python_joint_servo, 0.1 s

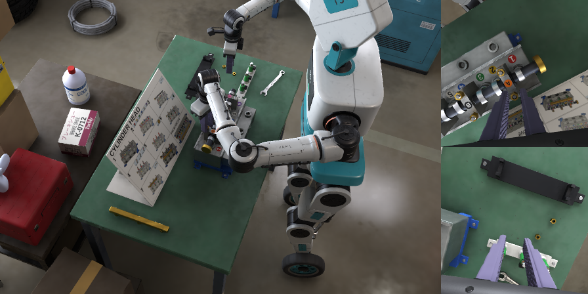R joints 76 64 -82 110 -97 88 -129, 420 -311 921, -1 0 -100, -8 -100 0, 32. L joints 87 18 -84 86 87 -95 -148, 481 48 981, 0 0 -100, 59 81 0, 21. Torso joints 405. Base. Camera 401 1168 2517, 1 -56 -83, -100 -8 4
right.servo_j([1.322, 1.122, -1.428, 1.927, -1.697, 1.536, -2.256])
right.gripper.move(0.032)
left.servo_j([1.521, 0.310, -1.470, 1.503, 1.516, -1.656, -2.583])
left.gripper.move(0.021)
torso.move(0.405)
base.move(0.000, 0.000, 0.000)

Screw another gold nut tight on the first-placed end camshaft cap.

right.servo_j([1.318, 1.121, -1.430, 1.926, -1.701, 1.532, -2.257])
left.servo_j([1.518, 0.310, -1.472, 1.503, 1.514, -1.653, -2.462])
left.gripper.move(0.027)
torso.move(0.407)
base.move(0.000, 0.000, 0.001)
